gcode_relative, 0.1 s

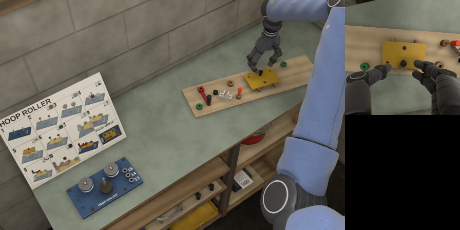R -38 -1068 94, 1 1 -100, 95 32 1, 54, tips 0 -39 177, 15 38 178, -15 37 178. Base. Camera 376 228 1407, 0 -62 -79, -100 2 -2

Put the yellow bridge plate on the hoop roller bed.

G91 G1 X-0.1 Y0.0 Z-0.5
